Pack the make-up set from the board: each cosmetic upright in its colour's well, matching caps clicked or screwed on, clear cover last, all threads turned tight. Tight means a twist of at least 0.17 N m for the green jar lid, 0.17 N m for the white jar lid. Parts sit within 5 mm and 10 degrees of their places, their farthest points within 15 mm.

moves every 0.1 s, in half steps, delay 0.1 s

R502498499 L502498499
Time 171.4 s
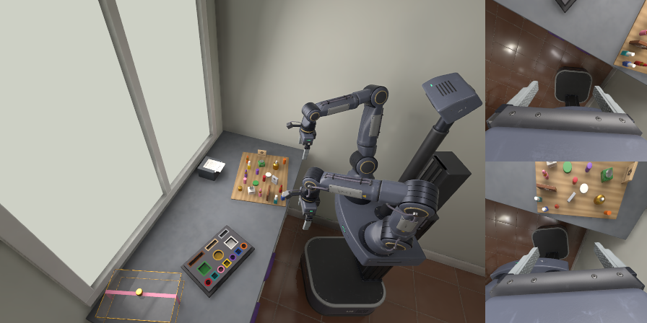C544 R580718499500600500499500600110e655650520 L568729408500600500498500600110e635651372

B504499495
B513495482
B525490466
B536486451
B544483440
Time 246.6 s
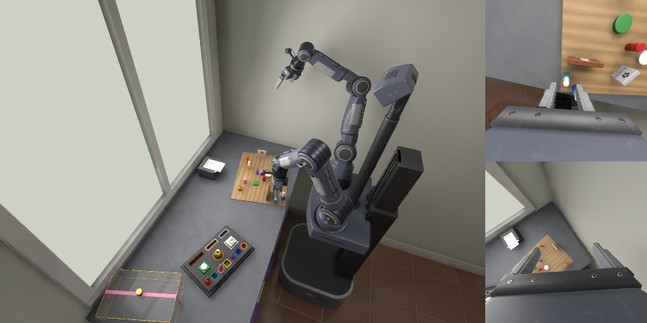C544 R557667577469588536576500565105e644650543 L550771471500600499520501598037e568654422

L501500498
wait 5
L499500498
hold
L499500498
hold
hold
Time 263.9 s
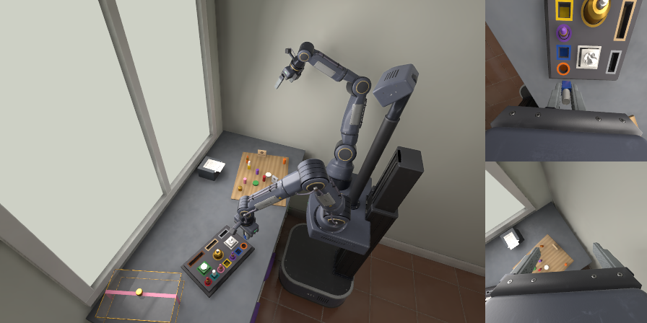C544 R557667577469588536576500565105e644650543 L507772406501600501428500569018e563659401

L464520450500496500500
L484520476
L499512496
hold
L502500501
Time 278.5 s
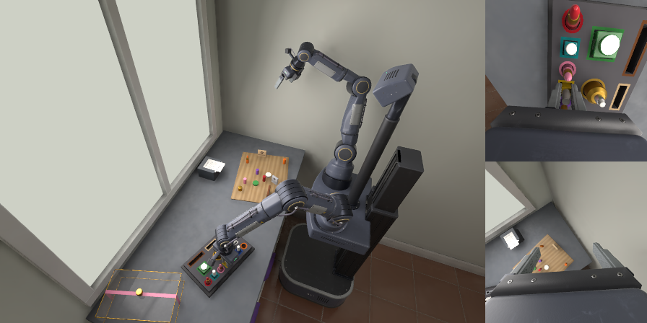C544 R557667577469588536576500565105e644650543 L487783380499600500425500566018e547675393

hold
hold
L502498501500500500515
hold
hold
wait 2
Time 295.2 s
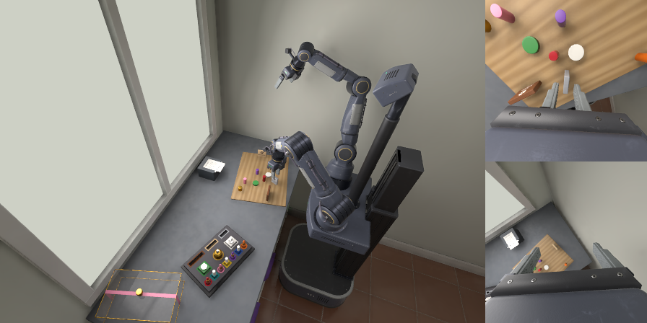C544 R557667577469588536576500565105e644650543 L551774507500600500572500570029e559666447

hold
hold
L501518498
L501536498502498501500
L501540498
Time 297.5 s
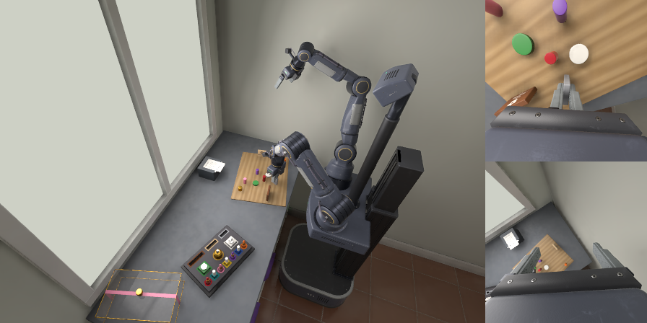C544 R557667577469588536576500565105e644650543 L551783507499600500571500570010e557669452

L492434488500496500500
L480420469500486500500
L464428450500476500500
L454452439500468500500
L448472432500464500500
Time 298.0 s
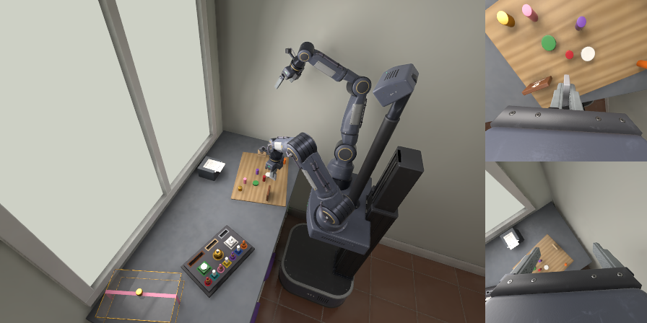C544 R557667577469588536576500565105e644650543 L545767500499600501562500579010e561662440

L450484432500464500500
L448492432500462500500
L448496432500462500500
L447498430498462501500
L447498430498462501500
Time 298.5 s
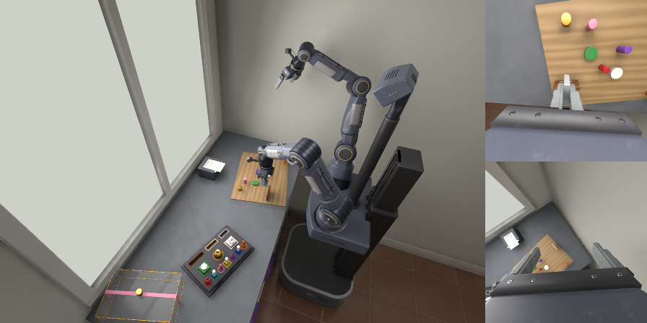C544 R557667577469588536576500565105e644650543 L531764482499600501531500595010e562658428

L447500430500462500500
L447500430500462500500
L448500432500464500500
L447498430500464500500e491506471
L447498430500462500500e489506472
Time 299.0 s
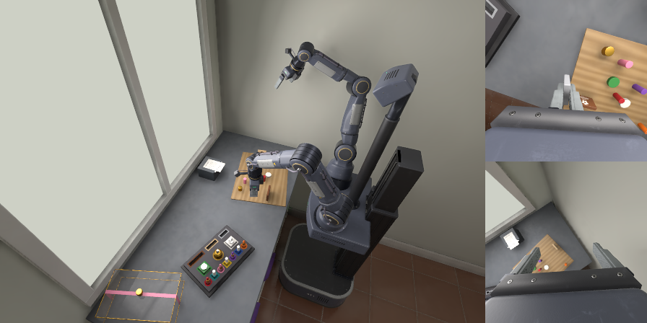C544 R557667577469588536576500565105e644650543 L517764464500600500497500600010e561658420

L448498432498462501500
L448500432498462501500
L450500434501464502500
L450500434501464502500
L448498432500464500500
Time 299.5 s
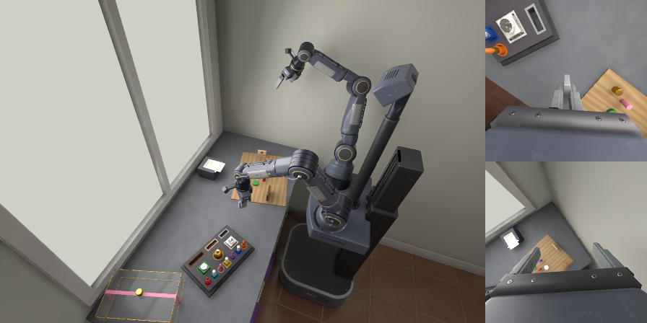C544 R557667577469588536576500565105e644650543 L502764446500600500463500593010e558660414

L448500432500462500500
L447504430498462501500
L448508432498464501500
L444516427500464500500
L450528434501470502500
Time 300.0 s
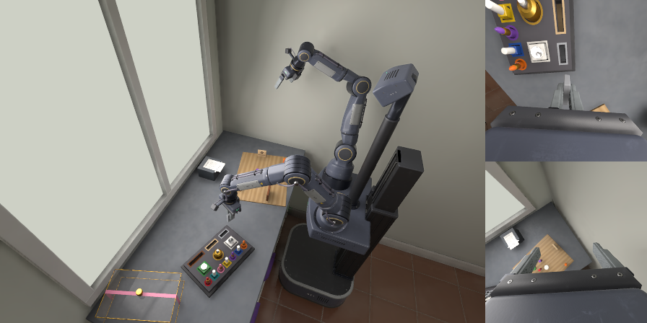C544 R557667577469588536576500565105e644650543 L488765428500600499434501575010e553664412

L461544449501482502500
L476544470501492502500
L491534486
L499516496
L504504499498500501500
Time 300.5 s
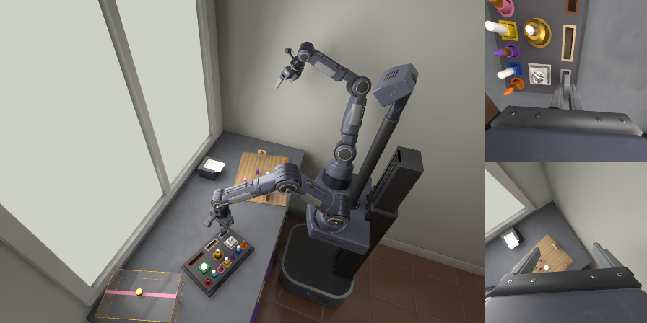C544 R557667577469588536576500565105e644650543 L481775418500600500425500567010e545672410

hold
L502498501
hold
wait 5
L502498501
hold
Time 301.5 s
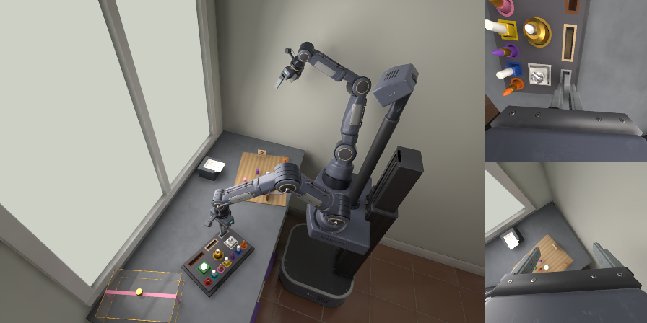C544 R557667577469588536576500565105e644650543 L481775418500600499425500566010e545672410

hold
hold
L503514497502500499500
L503530495
L503532495
L504522499
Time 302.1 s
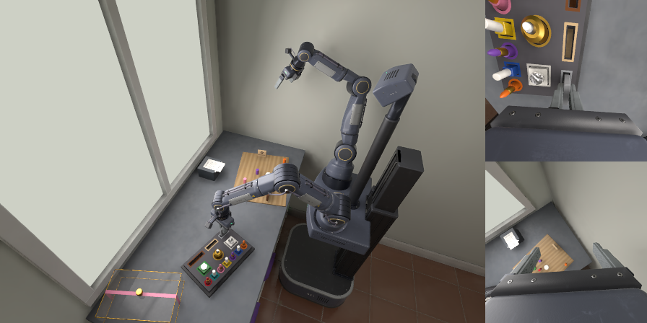C544 R557667577469588536576500565105e644650543 L481779418500600500425500566010e544673410

hold
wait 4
L502500501500500500519
hold
hold
hold
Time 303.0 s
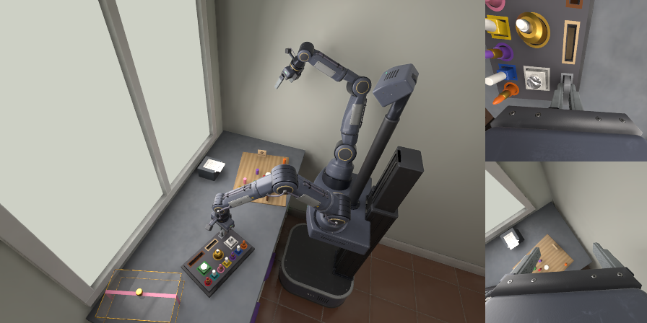C544 R557667577469588536576500565105e644650543 L481782418500600500425500566010e542675410

hold
L502498499
hold
hold
L501482498
L499452498
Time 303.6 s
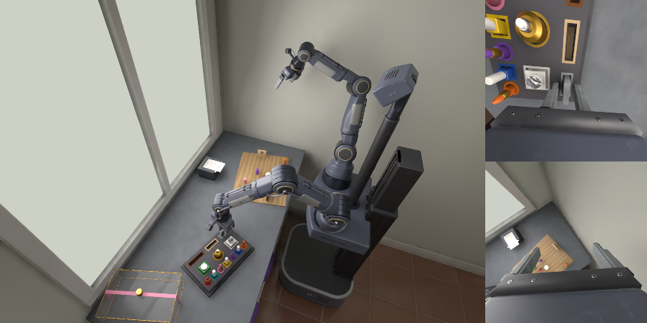C544 R557667577469588536576500565105e644650543 L481782418500600500425500566029e542675410

L507432517500502500500
L518430547500504500500
L529446575498508501500
L536466591499514502500
L539484599499520502500
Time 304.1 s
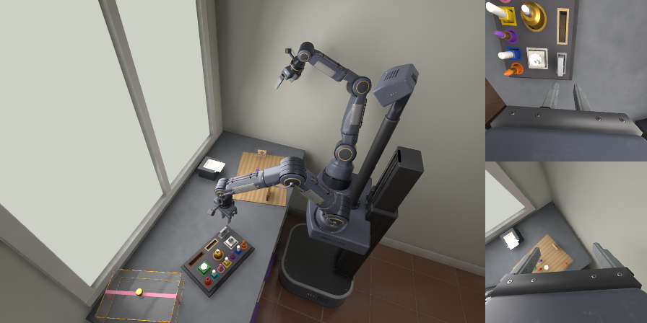C544 R557667577469588536576500565105e644650543 L485767429499600499428500570029e549667413

L539492601499522502500e511490534
L540498603497522503500e507496538
L538498603497524503500
L540498603499524502500
L540498603499524502500
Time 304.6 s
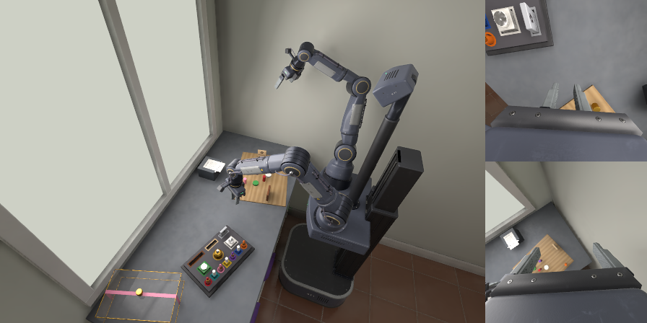C544 R557667577469588536576500565105e644650543 L495765456496600497444500583029e553664423

L540500603499524504500
L539498605499522504500
L538498603499522502500
L537498601499522502500
L539498601499524504500
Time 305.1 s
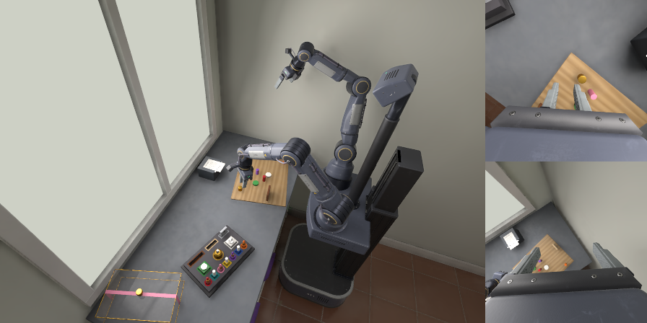C544 R557667577469588536576500565105e644650543 L505765484493600497463501593029e555665437

L540498605501524504500
L537498601501524504500
L538498603501524504500
L540498603499524504500
L539498601499522504500
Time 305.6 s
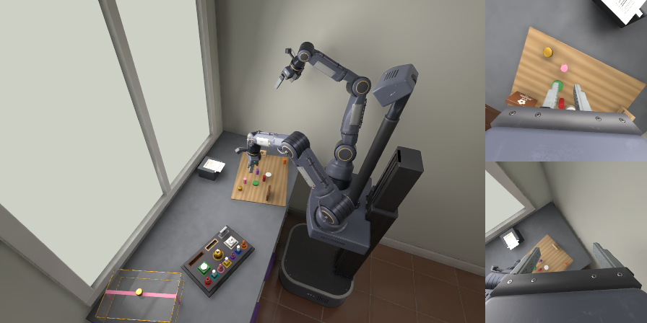C544 R557667577469588536576500565105e644650543 L514765512489599498484500599029e558669453

L538498603501522504500
L537498600501522504500
L539498601501524504500
L540498603501524504500
L538502603501522504500
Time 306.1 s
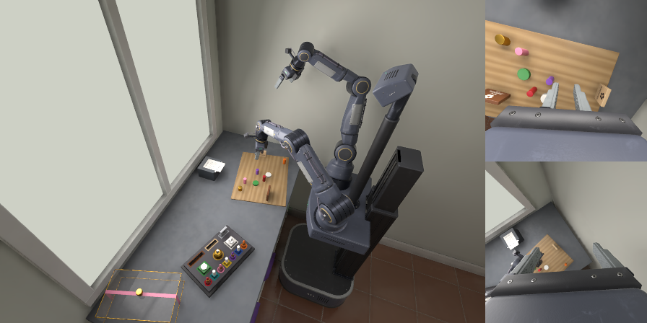C544 R557667577469588536576500565105e644650543 L524765540485599501505500600029e563679470

L537508601501518504500
L534516590503514503500
L530526577502508501500
L519528549502504501500
L511526522
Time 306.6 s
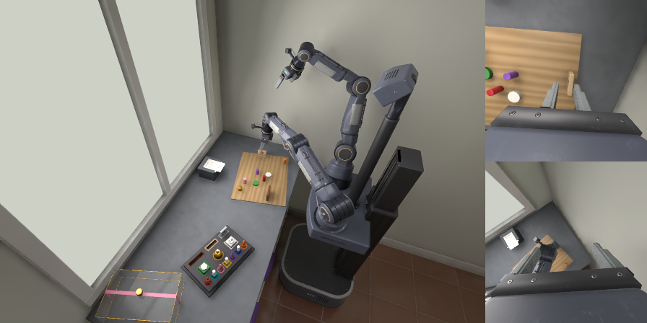C544 R557667577469588536576500565105e644650543 L533770564484599503518500598029e569699488

L501514504
hold
hold
hold
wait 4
L499498496
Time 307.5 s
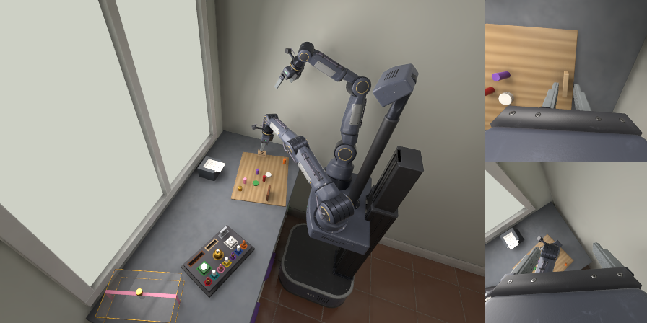C544 R557667577469588536576500565105e644650543 L534773565483599504518499598029e571704490

hold
hold
hold
L501518496498500501500
L499536496
L499544496
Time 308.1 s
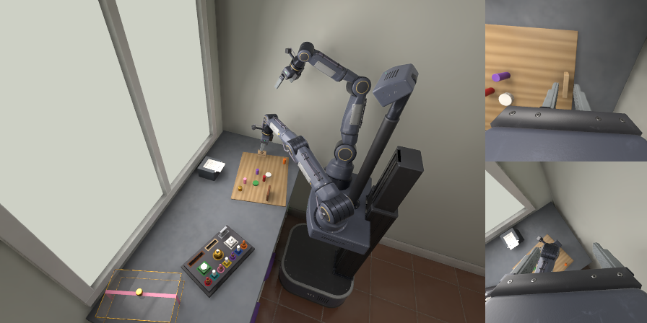C544 R557667577469588536576500565105e644650543 L533774565483599503518500598029e570705490

L499538496
L503528495
L501516498
hold
hold
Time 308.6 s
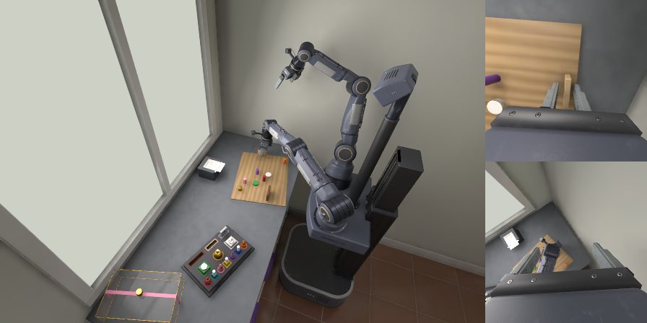C544 R557667577469588536576500565105e644650543 L533783565483599503518500598029e570709491

hold
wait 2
L503498497500500500471
hold
L501498498
hold
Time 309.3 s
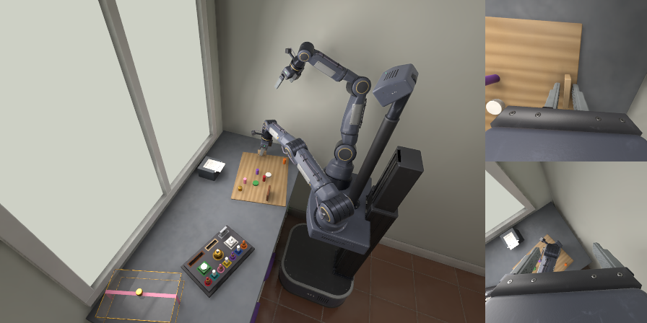C544 R557667577469588536576500565105e644650543 L533783565483599503518500598016e570709491

hold
hold
L501484496
L500456494
L496428480501496502500
L488416460500492500500
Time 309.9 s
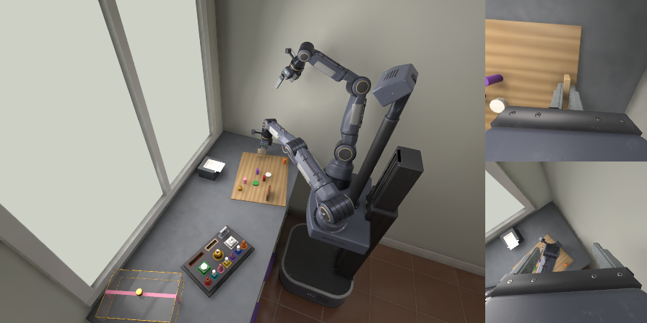C544 R557667577469588536576500565105e644650543 L533779565483599503518500598010e570707491

L476420436500488500500e476416449
L468442416500484500500
L462462403500482500500
L460480395500480500500
L459490393500480500500
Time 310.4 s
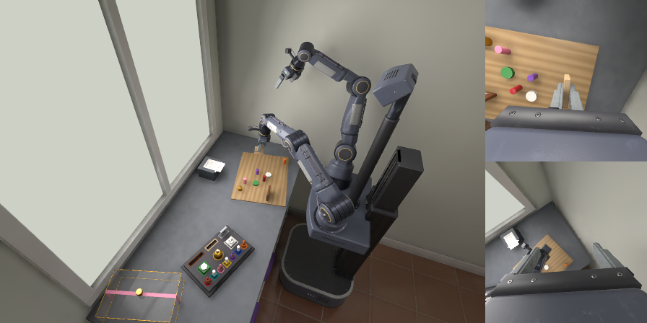C544 R557667577469588536576500565105e644650543 L526762548482598501507500600010e565685477

L459496393499480498500
L456498392499480498500
L459498393500480500500
L459498393500480500500
L459498393498480501500
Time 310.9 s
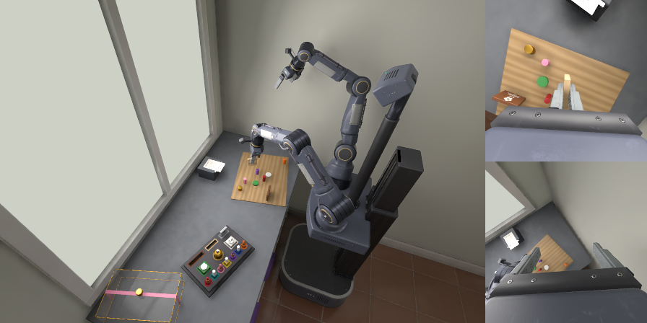C544 R557667577469588536576500565105e644650543 L515761520483599498488500599010e560671459

L460498395498480501500
L459498393500480500500
L459498393500480500500
L460498395500480500500
L456498392500480500500
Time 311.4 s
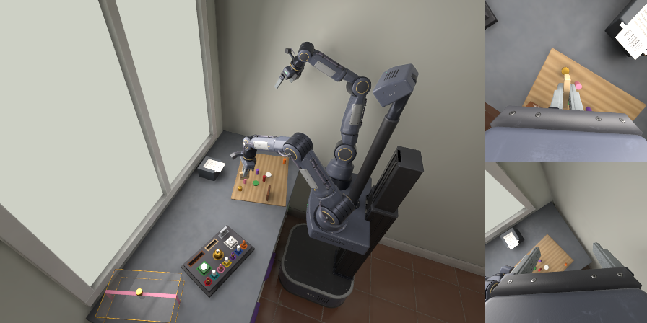C544 R557667577469588536576500565105e644650543 L504761492484599495471500596010e558665444

L460498395500480500500
L460498395500480500500
L460498395500480500500
L459500393498480501500e485502452
L460500397498480501500
